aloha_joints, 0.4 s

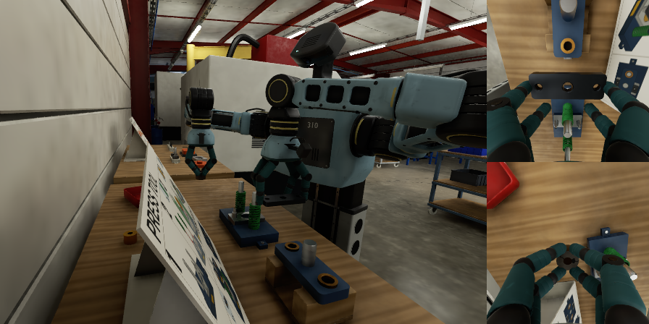R joints 94 62 -78 129 102 -100 -84, 363 -198 1032, -1 1 -100, -88 47 1, 3, tips 19 -9 129, 19 10 130, -19 10 130, -19 -10 130. L joints 108 47 -90 126 -72 93 62, 351 121 1044, 0 0 -100, 95 -32 0, 92, tips 19 54 131, 19 -55 131, -19 -33 132, -19 33 132. Torso joints 686. Base. Camera 758 480 1220, -63 -75 -19, -77 63 5
[1.880, 0.815, -1.563, 2.202, -1.263, 1.628, 1.075, 0.83, 0.019, 0.054, 0.131, 0.019, -0.055, 0.131, -0.019, -0.033, 0.132, -0.019, 0.033, 0.132, 1.637, 1.086, -1.359, 2.244, 1.774, -1.750, -1.467, 0.03, 0.019, -0.009, 0.129, 0.019, 0.010, 0.130, -0.019, 0.010, 0.130, -0.019, -0.010, 0.130, 0.686, 0.000, 0.000, 0.000]

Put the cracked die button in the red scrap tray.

[1.883, 0.812, -1.562, 2.199, -1.260, 1.632, 1.075, 0.70, 0.019, 0.042, 0.132, 0.019, -0.034, 0.132, -0.019, -0.033, 0.132, -0.019, 0.033, 0.132, 1.597, 1.319, -1.446, 2.062, 1.647, -1.694, -1.763, 0.00, 0.019, -0.002, 0.126, 0.019, -0.005, 0.123, -0.019, -0.005, 0.123, -0.019, 0.005, 0.123, 0.685, 0.000, 0.000, 0.000]
